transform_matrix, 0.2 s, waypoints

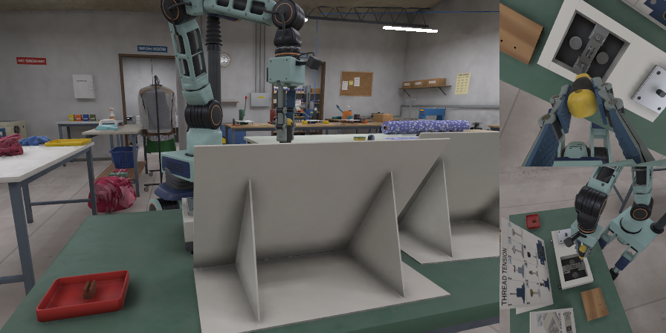R 450 -40 249, 0 0 -100, 25 -97 0, 30. Base. Camera 960 -654 318, -71 68 -20, 69 72 0
matrix: 0.969 0.248 0.000 0.450 0.248 -0.969 -0.002 -0.040 0.000 0.002 -1.000 0.249; gripper: 0.030
base: 0.000 0.000 0.000

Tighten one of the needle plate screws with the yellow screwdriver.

matrix: 0.718 0.696 -0.007 0.450 0.696 -0.718 -0.004 -0.038 -0.008 -0.002 -1.000 0.249; gripper: 0.001
